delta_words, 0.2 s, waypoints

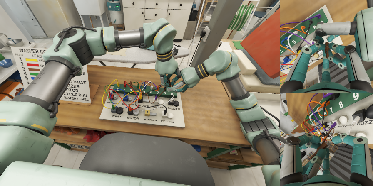R 143 429 382, -71 70 9, 24 36 -90, 35, tips 0 -25 133, 22 13 132, -22 13 132. L 139 399 381, 29 96 -2, 95 -29 -11, 6, tips 0 15 146, 9 -6 146, -5 -5 147. Base. Camera 1403, 0 78 63, 100 0 0

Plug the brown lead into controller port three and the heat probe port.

R right 4 tipaway 0 open 1t500500499i500500500m500500500 L right 0 tipaway 0 open 20t500475485i470519474m531519470 B500500500
